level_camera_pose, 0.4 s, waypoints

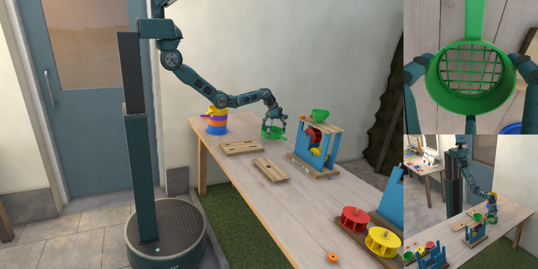R 433 554 1328, 1 100 0, -100 1 2, 124, tips 0 -70 153, 60 35 154, -61 35 154. Base. Camera 632, 0 40 92, 100 -1 0
R608638582501600500400501502124t500500500i500500500m500500500 B500500500

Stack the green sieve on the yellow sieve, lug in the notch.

R601616596498600499401498513109t500513502i480489501m519489502
